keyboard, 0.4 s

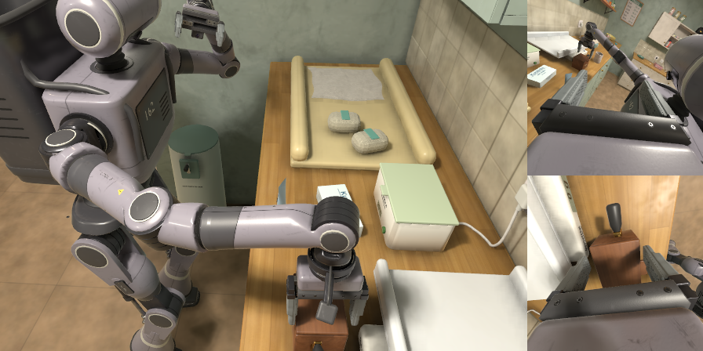R 101 595 340, 1 100 -7, -100 1 1, 94. L -159 346 956, 12 7 -99, -95 -27 -13, 94. Camera 708, 0 65 76, 100 0 0

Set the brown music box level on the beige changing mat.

R> f10 s1 i2
